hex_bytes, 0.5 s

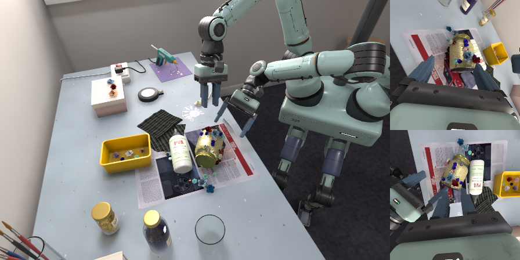R 27 485 631, -5 95 -32, -92 -17 -35, 29. L 97 583 614, -53 57 -62, -84 -39 36, 94. Camera 679, -3 69 72, 100 5 0

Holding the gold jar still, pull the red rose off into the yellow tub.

82C82C97A87B6DE6B1B1568597487988D8C26B4000
